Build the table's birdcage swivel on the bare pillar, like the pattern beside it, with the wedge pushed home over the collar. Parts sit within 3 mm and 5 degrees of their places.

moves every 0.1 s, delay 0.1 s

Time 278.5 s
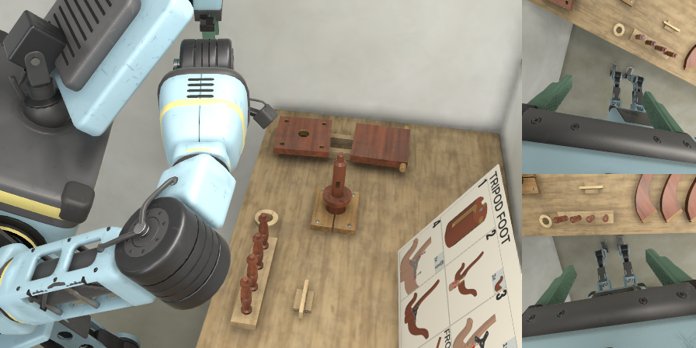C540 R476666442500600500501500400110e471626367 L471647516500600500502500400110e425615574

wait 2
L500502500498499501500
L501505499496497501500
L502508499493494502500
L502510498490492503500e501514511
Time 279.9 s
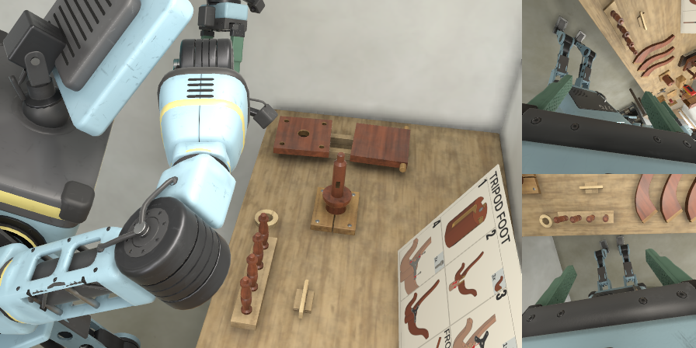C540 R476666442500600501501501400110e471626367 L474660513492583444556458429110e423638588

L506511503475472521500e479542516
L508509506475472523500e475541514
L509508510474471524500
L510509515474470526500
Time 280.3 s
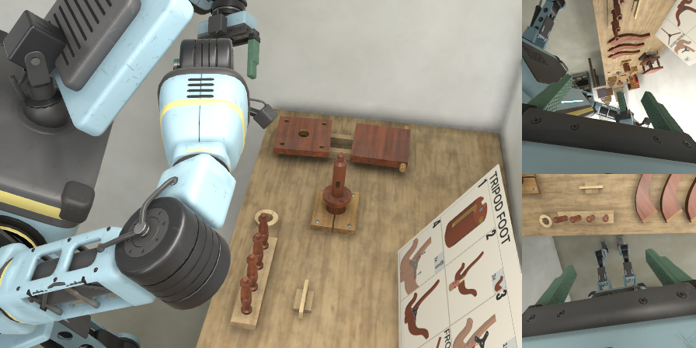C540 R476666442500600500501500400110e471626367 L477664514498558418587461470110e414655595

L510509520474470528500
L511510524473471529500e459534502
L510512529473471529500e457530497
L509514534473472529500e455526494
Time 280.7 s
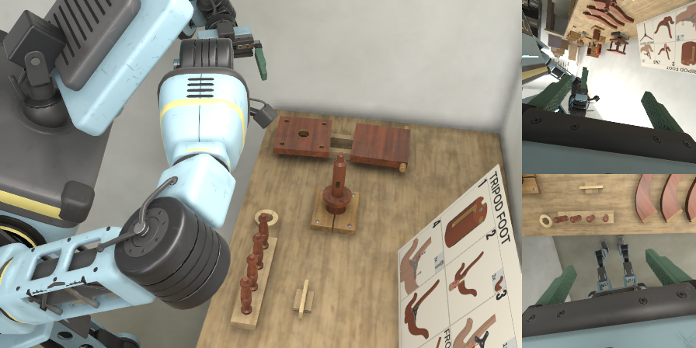C540 R476666442500600501501501400110e471626367 L482669524525521406596506527110e398672597

L507515537473472528500e454521491
L504517540473473527500e454517488
L500518542474475525500e455512486
L497520542475476523500e458508484
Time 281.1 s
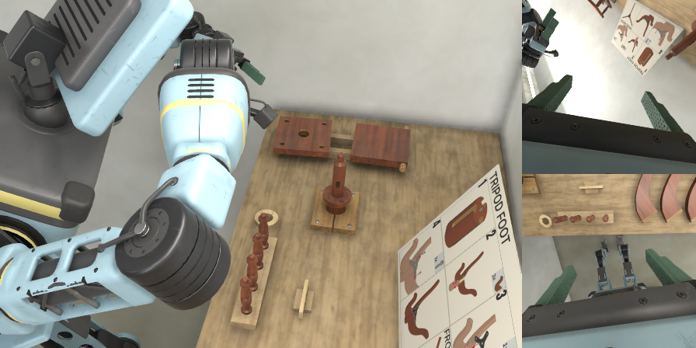C540 R476666442500600500501500400110e471626367 L484676541559501419566558548110e378681593

L495521541476477521500e460505483
L492521540477479518500
L489520537479480516500
L488518534481482514500
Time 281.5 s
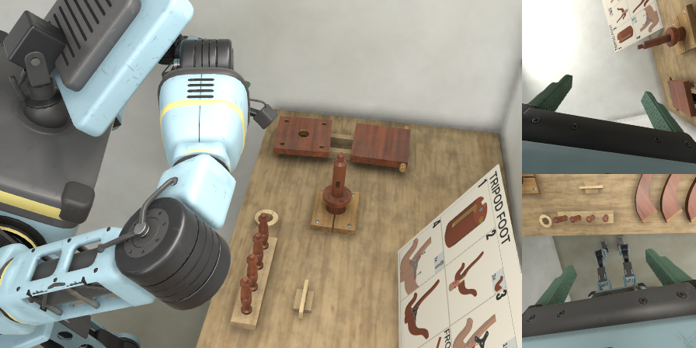C540 R476666442500600500501500400110e471626367 L481685559583497444528589537110e360684586

L487516530484484512500
L487515526486486510500
L489512521488488508500
L491510516491491506500
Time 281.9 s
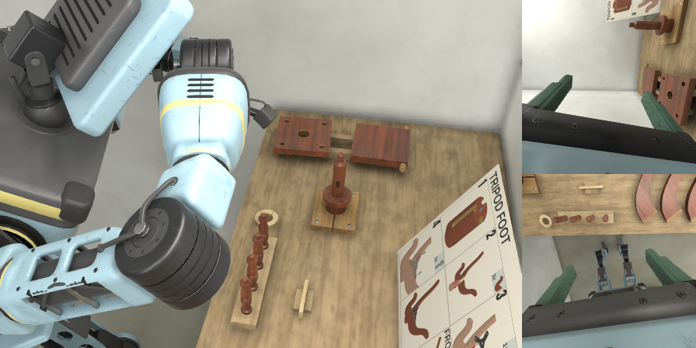C540 R476666442500600500501500400110e471626367 L475692572594501465506598518110e349683579

L493506511494494504500
L496504506497497502500
hold
L500500500
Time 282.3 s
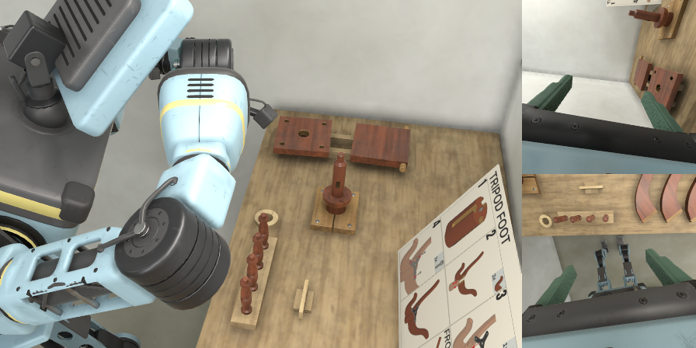C540 R476666442500600500501500400110e471626367 L473694576596503472500600510110e345681576

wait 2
L505501504499500500460
L511505508499500500460
L517515513498500500460
L522526516497501500460
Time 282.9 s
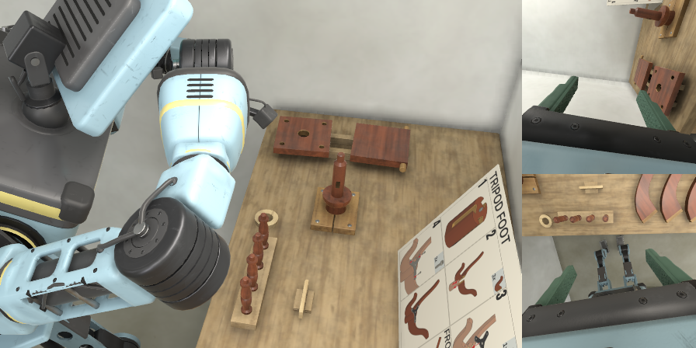C540 R476666442500600500501500400110e471626367 L474694577596503472500600509093e347682577

L523534517497501500460
L523537515497501500472
L523538512497501500500
L522537509497500501500
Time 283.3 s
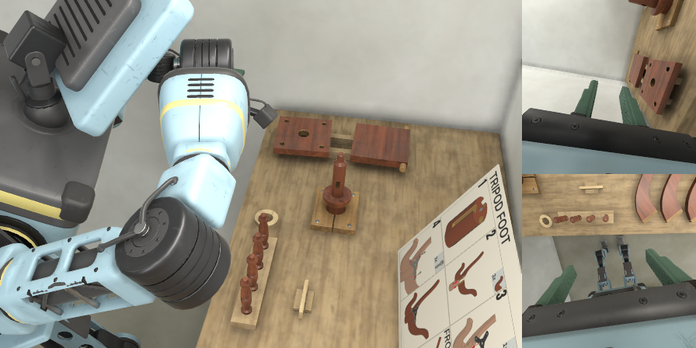C540 R476666442500600500501500400110e471626367 L483706584596501471500600505035e359692583

L518530506497500501500
L513521503
L507510500
hold
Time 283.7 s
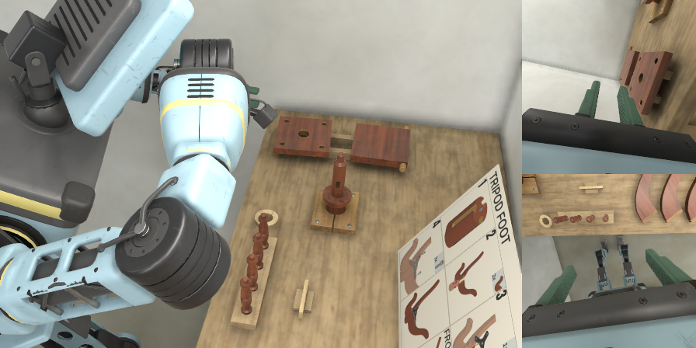C540 R476666442500600500501500400110e471626367 L492721588595500470500600500029e369700585

L500500500
hold
L500501500
L502506499
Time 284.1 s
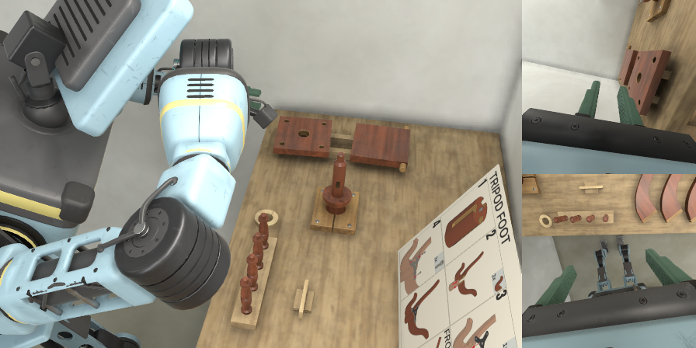C540 R476666442500600500501500400110e471626367 L493722588595500470500600501029e369700585

L504511499
L507519498499500500500
L509525498
L511527498
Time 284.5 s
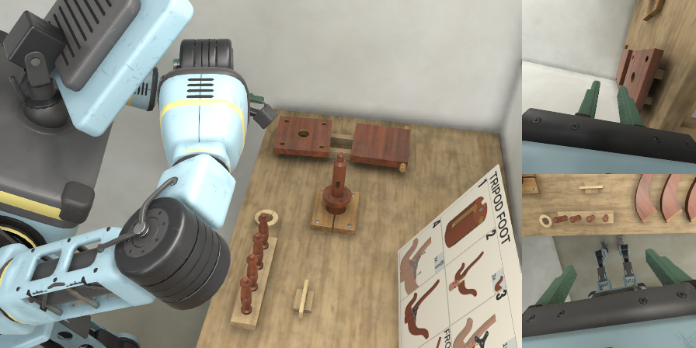C540 R476666442500600500501500400110e471626367 L495727587595500470500600500029e372703584

L511527497
L510528497500500500500
L510527498
L508520498
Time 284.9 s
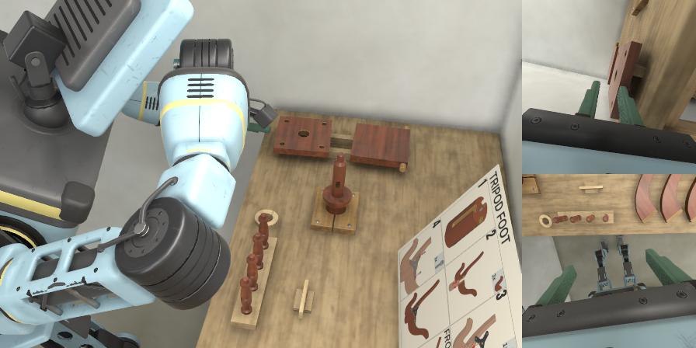C540 R476666442500600500501500400110e471626367 L499739586595500470500600500029e378711582

L505513499
L502507499
hold
hold
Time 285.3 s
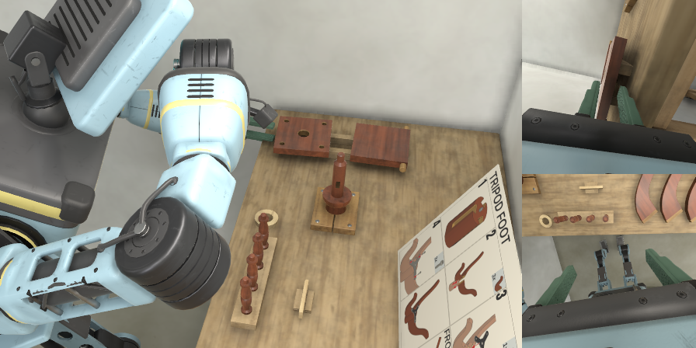C540 R476666442500600500501500400110e471626367 L502746585595500470500600500029e382716580

hold
L504498499
L508498498
L513499496501500499500
L516500495
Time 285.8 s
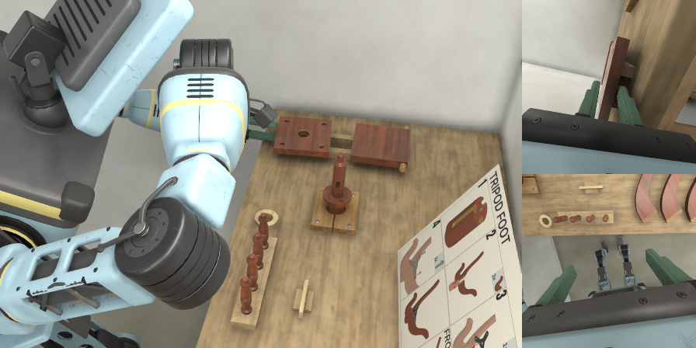C540 R476666442500600500501500400110e471626367 L504745585595500470500600500029e383716580

L515500495
L512500496
L507500498
hold
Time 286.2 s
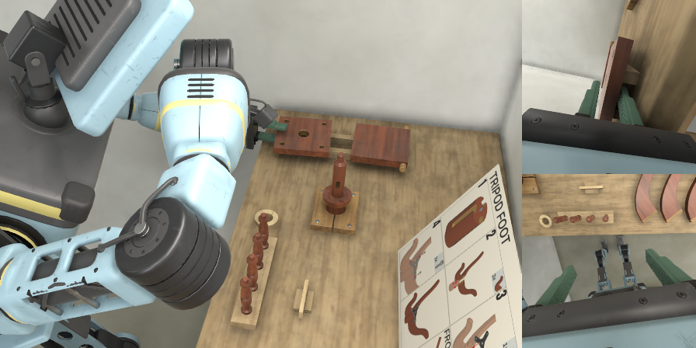C540 R476666442500600500501500400110e471626367 L510745583595499470501600500029e388718580

hold
L500500500500500500471
hold
hold
